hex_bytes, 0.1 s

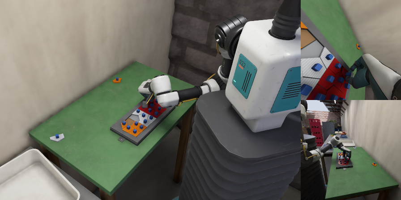R 24 820 994, 25 90 36, -79 -3 61, 2, tips 15 34 124, 16 57 126, 6 45 64, -10 42 58, -22 41 52. Base. Camera 1726, 2 64 77, 100 -3 0

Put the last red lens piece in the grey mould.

80A8087FB800800800FFF800800800800800800800800800800800800800800800800800800
